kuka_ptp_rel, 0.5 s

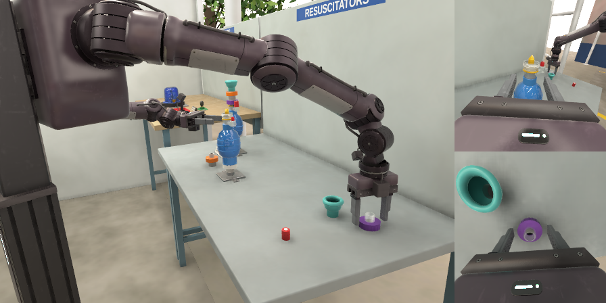R joints 76 38 -121 29 -57 27 -145, 557 -506 745, 0 0 -100, 85 -53 0, 70. L joints 19 42 -29 87 -37 35 -148, 560 99 941, 37 -93 0, -93 -37 0, 58. Torso joints 722. Base. Camera -222 -836 1172, 64 72 -28, 73 -68 -6

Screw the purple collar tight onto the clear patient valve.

R: PTP_REL {A1 -1.59, A2 -1.86, A3 -1.33, A4 -3.11, A5 1.22, A6 2.21, A7 -0.11}
R: GRIP(65.3)
